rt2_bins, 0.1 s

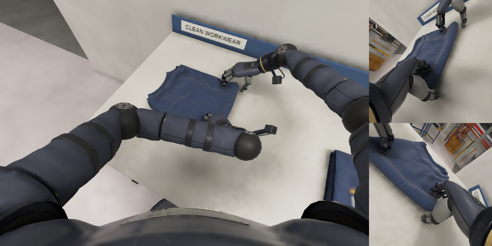R 620 -214 821, 3 14 -99, 21 97 15, 65, tips 15 6 124, 21 86 125, 4 86 125, -12 87 122, -28 89 109. L 405 -119 820, 14 5 -99, -93 -34 -15, 64, tips 15 -8 124, 21 -87 126, 4 -86 125, -13 -87 122, -28 -89 109. Base. Head 0 60. Camera 115 0 1387, 50 0 -87, 0 -100 0

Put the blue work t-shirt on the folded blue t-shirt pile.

0 128 128 128 128 128 128 99 129 133 128 128 126 128 128 127 128 128 126 128 128 126 128 128 128 128 128 128 128 97 129 124 128 128 129 128 128 129 128 128 131 128 128 131 128 128 128 128 128 128
